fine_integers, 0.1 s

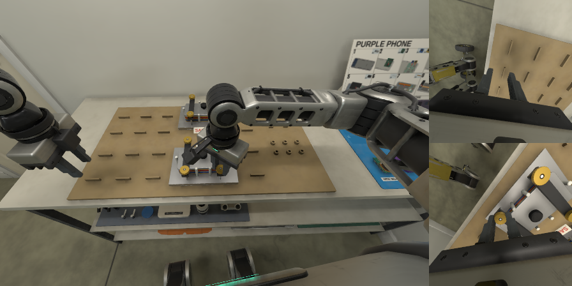R 344 -69 89, 0 0 -100, 71 71 0, 23. L 383 278 133, 1 0 -100, 99 -14 1, 33. Base. Head -10 50. Camera 116 -13 473, 63 -11 -77, -17 -99 0
34392,-6914,8919,12003,29009,17,2336,38297,27833,13305,23695,20602,113,3336,0,0,0,-1689,8711

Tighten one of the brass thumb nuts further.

34392,-6912,8926,18882,25079,7,1647,38290,27832,13307,23695,20602,115,3336,-2,4,-2,-1688,8708
